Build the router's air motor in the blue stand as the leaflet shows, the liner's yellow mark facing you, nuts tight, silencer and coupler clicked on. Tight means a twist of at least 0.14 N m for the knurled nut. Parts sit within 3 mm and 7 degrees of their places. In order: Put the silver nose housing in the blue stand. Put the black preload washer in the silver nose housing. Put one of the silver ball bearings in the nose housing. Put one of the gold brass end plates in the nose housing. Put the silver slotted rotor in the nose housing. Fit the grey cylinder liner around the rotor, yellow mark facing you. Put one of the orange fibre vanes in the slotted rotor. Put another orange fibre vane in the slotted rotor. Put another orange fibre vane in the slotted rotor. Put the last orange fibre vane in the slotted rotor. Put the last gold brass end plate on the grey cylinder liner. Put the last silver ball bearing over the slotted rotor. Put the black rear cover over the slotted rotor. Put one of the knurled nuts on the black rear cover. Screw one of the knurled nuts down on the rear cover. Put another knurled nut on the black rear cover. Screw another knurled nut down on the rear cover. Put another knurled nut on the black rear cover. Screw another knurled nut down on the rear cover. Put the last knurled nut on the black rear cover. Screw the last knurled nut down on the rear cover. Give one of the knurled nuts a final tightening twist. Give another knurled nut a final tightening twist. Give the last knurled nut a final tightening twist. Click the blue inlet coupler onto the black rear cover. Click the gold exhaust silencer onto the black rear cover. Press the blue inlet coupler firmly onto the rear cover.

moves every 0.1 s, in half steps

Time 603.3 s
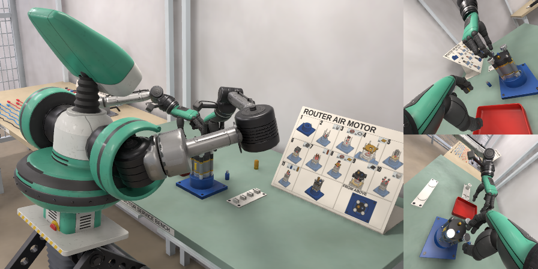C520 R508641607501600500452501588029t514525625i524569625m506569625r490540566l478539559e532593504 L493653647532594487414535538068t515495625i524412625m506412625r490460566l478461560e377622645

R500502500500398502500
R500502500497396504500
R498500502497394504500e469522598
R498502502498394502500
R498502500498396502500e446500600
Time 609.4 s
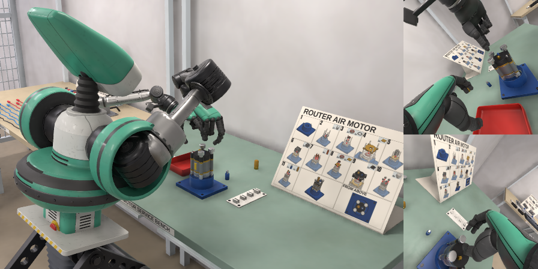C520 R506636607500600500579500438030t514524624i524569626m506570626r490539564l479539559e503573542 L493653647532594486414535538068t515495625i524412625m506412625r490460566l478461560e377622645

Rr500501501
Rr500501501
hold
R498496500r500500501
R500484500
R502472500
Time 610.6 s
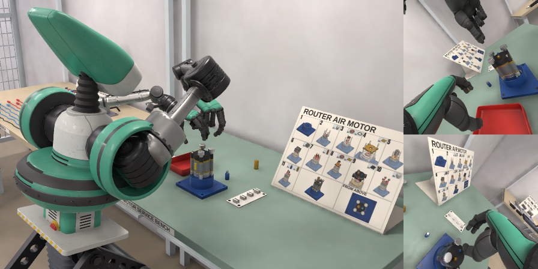C520 R507629607500600500579500438030t514524624i524569626m506570626r490540566l479539559e502570540 L493653647532594486414535538068t515495625i524412625m506412625r490460566l478461560e377622645

B502500504
B508501517
B517502535
B524503549
B528504558
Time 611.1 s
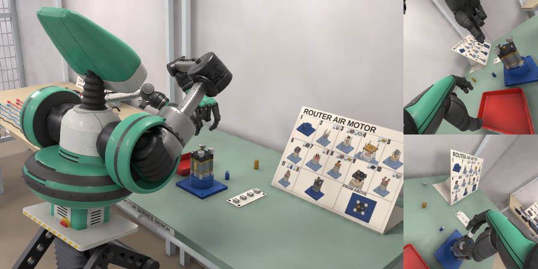C520 R502629624500600500585500448030t514524624i524569626m506570626r490540566l479539559e505570554 L483653662533594491410534527068t515495625i524412625m506412625r490460566l478461560e370622646

B528505561
B526504557
B521503546
B514502530
B506501513
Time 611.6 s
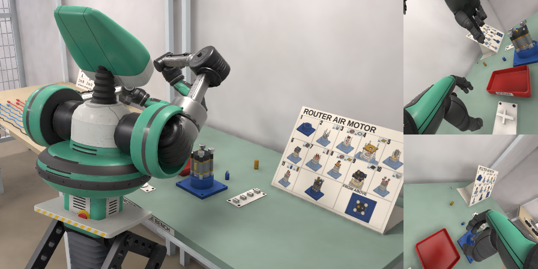C520 R490629647500600500593500463030t514524624i524569626m506570626r490540566l479539559e505570580 L466653681534594496407535512068t515495625i524412625m506412625r490460566l478461560e356622646

hold
hold
hold
hold
R504500503i500501500
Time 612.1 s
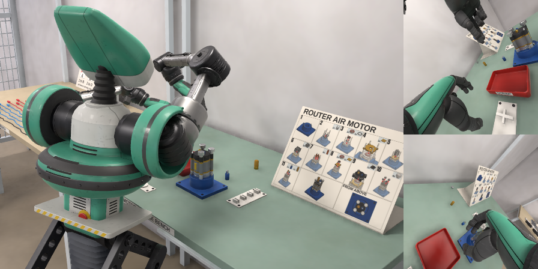C520 R490629646500600500593500463030t514524624i524569626m506570626r490540566l479539559e505570581 L466653681534594496407535512068t515495625i524412625m506412625r490460566l478461560e355622646

R522496502500496500500t501498501i500502500m500502500
R547496501498492500500
R575506502498486502500t500498500
R597518506495482503500
R612528509493476503500e550510475
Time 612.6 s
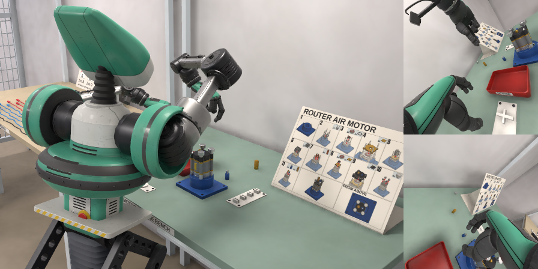C520 R509631648499600497597501474034t515522624i524571626m506571626r490540566l479539559e513572577 L466653680534594496407535512068t515495625i524412625m506412625r490460566l478461560e355622646

R618534511494470501500
R620536509494466501500
R620540509494464501500
R620542509494462499500e546524470
R618542511494460499500
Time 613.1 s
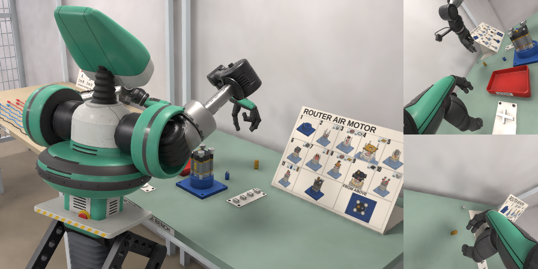C520 R542642650500600490600501508035t515522624i524571626m506571626r490540566l479539559e527577570 L466653680534594496407535512068t515495625i524412625m506412625r490460566l478461560e355622646

R616544510492460498500e545546476
R619546509494462499500e540548483
R619548509494464497500e531544486
R614548510494466497500e522548494
R608548509496470497500e512544502
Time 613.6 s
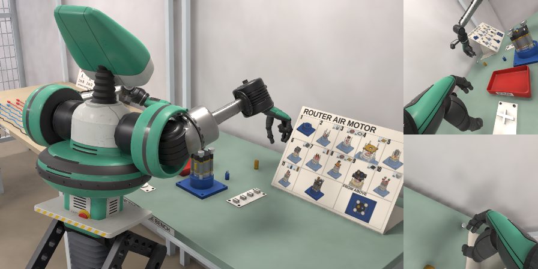C520 R574655653506598484592502540035t515522624i524571626m506571626r490540566l479539559e536590566 L466653680534594496407535512068t515495625i524412625m506412625r490460566l478461560e355622646

R598550509498474498500
R582542510499482496500
R562542506501488496500
R536538505500492498500
R514532503
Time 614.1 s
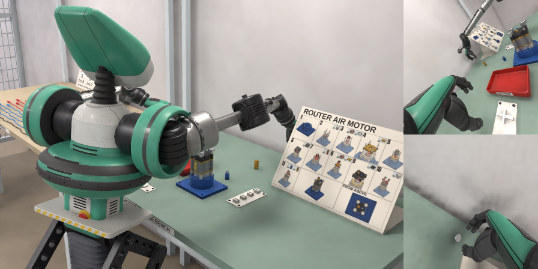C520 R592666654509598482585501552035t515522624i524571626m506571626r490540566l479539559e535602570 L466653681534594496407534512068t515495625i524412625m506412625r490460566l478461560e355622646

R499520504502498498500
hold
R500498500
hold
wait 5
R498500502
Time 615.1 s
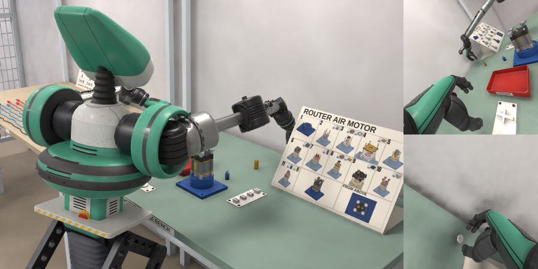C520 R591668654510598484585500553035t515522624i524571626m506571626r490540566l479539559e535604571 L466653681534594496407535512068t515495625i524412625m506412625r490460566l478461560e355622646

hold
hold
hold
R498510500
R498522500
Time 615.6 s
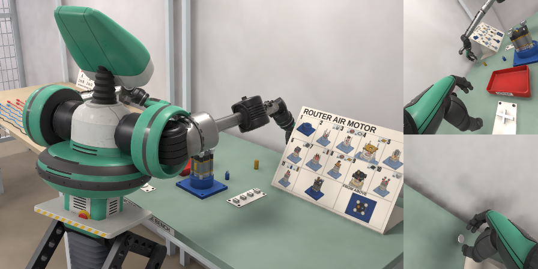C520 R591669655510598484585500552035t515522624i524571626m506571626r490540566l479539559e535604571 L466653680534594496407535512068t515495625i524412625m506412625r490460566l478461560e355622646

R498528500
R500530500
R500526498
R498518498
R500510500
